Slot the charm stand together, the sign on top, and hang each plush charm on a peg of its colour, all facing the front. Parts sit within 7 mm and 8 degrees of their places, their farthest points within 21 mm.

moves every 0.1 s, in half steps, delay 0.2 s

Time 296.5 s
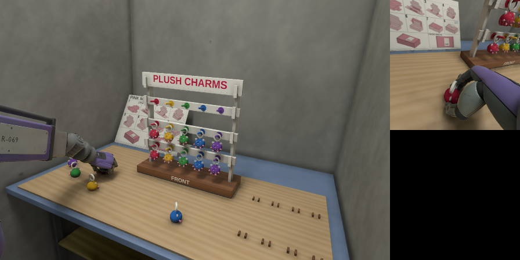C518 R407623479478587545590500544033t515521622i524570623m507570623r491532579l482532570e394572419

Rt501513497i500493499m500493499r500499496l502499496
Rm500493498r500499496l502500496
Rr500499496l501499496
R501496498r500499496l501499496
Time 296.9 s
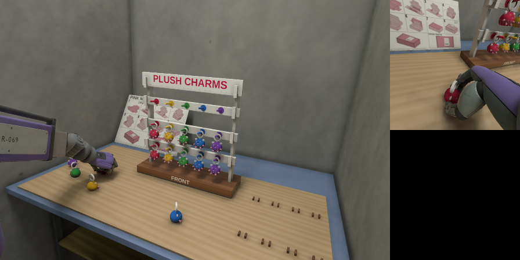C518 R407623479478587545590500544031t515523622i524569623m506569623r492530574l484531564e394572419

R501482498m500494498r500499496l500499496
R505466498500502500500
R519446494500508500500r500499496
R535428491500516500500r500499496l500501499
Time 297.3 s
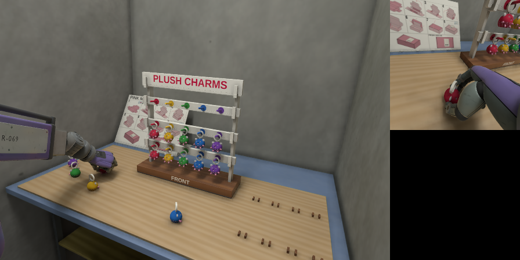C518 R407621479478587545590500543031t515523622i524569623m506568623r492529570l484530560e394571419

R547418487498524499500
R556416486498528499500r500500496l500501499
R561416483498530499500
R561416483498532499500
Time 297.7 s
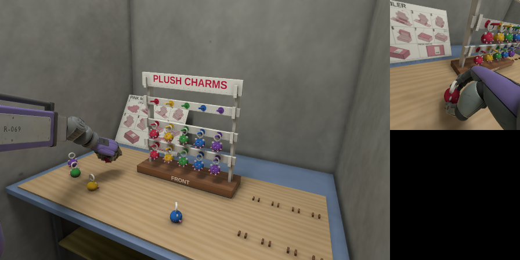C518 R415606477484587547595500531031t515523622i524569623m506568623r492528567l483531558e396559418

R560416485500532500500
R560416485500530500500
R562416486498530499500
R560416485498530499500
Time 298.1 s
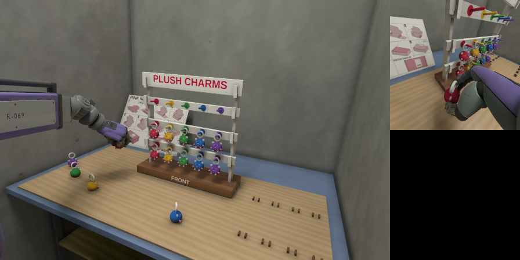C518 R428589474495588548600501509031t515523622i524569623m506568623r492528565l483531557e401544419

R560416485498532499500
R560416485498532499500
R560418485498530499500
R560422487498528499500
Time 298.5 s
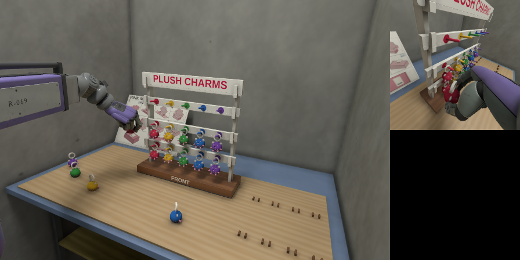C518 R442569471506588546599501484031t515523622i524569623m506568623r492528565l483531557e408526424

R554434496498524499500
R547452506499520497500
R532476518
R522494523500504500500
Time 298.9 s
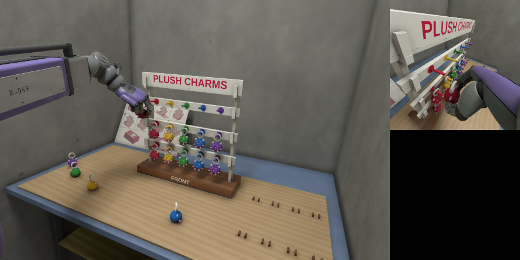C518 R453556469513589543595501468031t515523622i524569623m506568623r492528565l483531557e413516428

R512500515
hold
R501498498501500498500
hold
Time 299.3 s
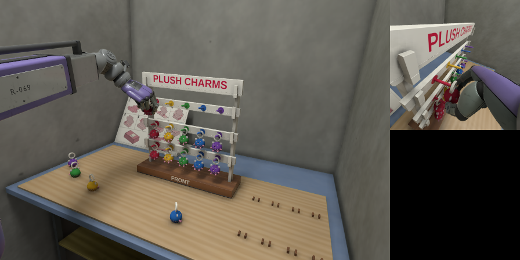C518 R457555473515589543594501465031t515523622i524569623m506568623r492528565l483531557e417514434

hold
R507502509500496500500
R514506522499494502500
R515508529499494502500
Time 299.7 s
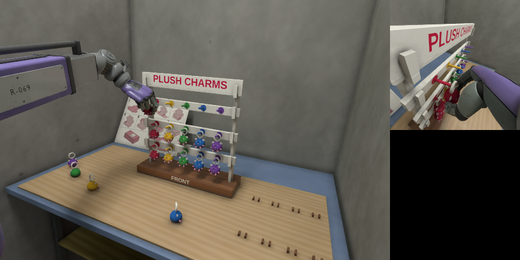C518 R457555473516589543594500465031t515523622i524569623m506568623r492528565l483531557e417514434

R516508527
R512508519
R507508509t500510498i499495499m500495499
R504506501t500503500i500498500m500498500r500500499
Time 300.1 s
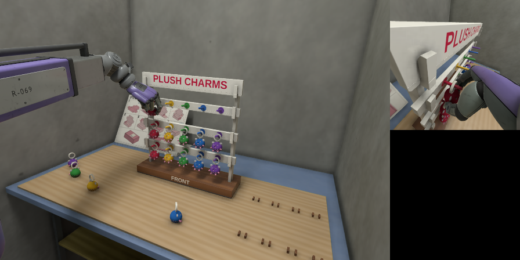C518 R460557480513589543595501469031t515523622i524569623m506568623r492528565l483531557e420515438

Rt500499500i500501500m500501500r500499500
Rr499500500
Rt500499500i500501500m500501500r500500499
Ri500501500m500501500r500501500
Rt500499500i500502500m500502500
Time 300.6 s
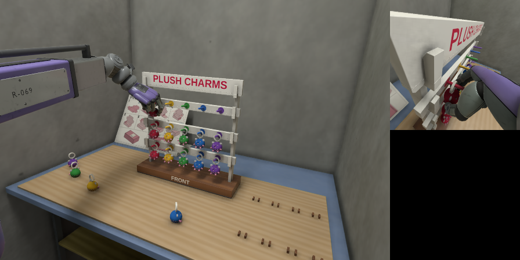C518 R460558480514589543595501469034t515521622i524570623m507570623r492528566l483531557e421516440

Ri500501500
Ri500502500m500502500r500500501l500500502
Rt500501500m500502500r500500505
Rt500502500r500500506l500500508
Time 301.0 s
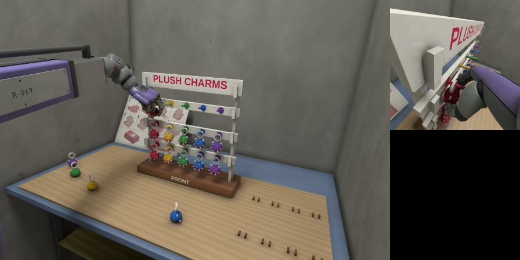C518 R460558480514589543595501469037t515520622i524572623m507572623r492529566l483531557e421517440

Ri499500500r499502508l500500505
Rt499500500i499501500m500501500r499503507l499501509
Rt500499500
Rr500501503l499501506
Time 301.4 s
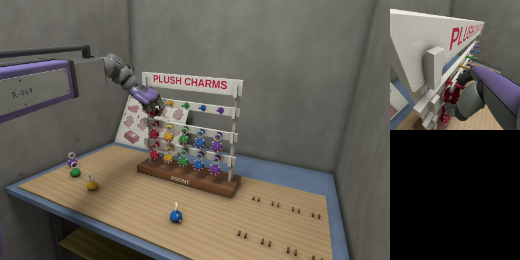C518 R460558480514589543595501469036t515522622i524573623m507573623r492529574l483531563e421517440

Ri500501500l500501502
Rl500501502
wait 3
Rm500501500
Rt500498500i500501500m500502500
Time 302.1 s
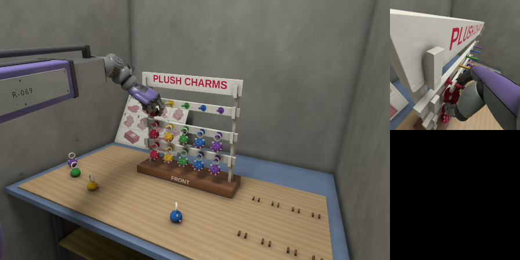C518 R460558480514589543595501469041t515520622i524575623m507575623r491531578l482532570e421517440

hold
Rt500499500i500501500
hold
hold
hold
hold
hold
hold
Ri500501500
Rt500498500i500502500m500502500
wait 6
R495498485t500499500i500501500m499501500
R487498470500498500500
R481502453498492499500
